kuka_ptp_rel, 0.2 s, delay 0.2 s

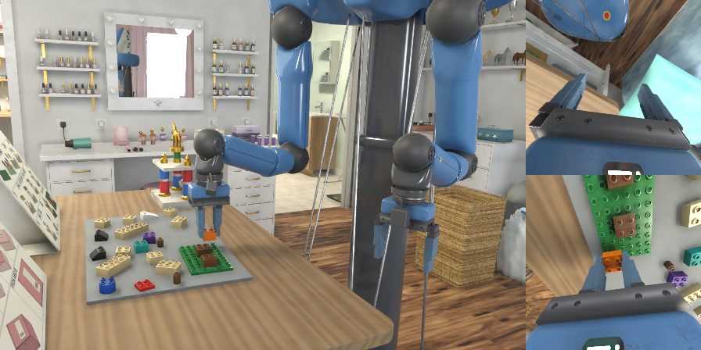R joints 5 -10 118 0 -108 114, 366 -239 55, 0 0 -100, 88 -48 0, 30. L joints 1 -29 136 0 -107 -1, 250 220 78, 0 0 -100, 0 100 0, 94. Torso joints 713. Base. Camera 1091 535 424, -75 -62 -20, -64 77 3

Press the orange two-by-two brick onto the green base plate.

R: PTP_REL {A1 0.00, A2 -0.06, A3 -0.09, A4 0.00, A5 0.17, A6 0.00}
R: GRIP(0.3)
L: PTP_REL {A1 0.03, A2 -0.06, A3 0.05, A4 0.00, A5 0.03, A6 -0.02}
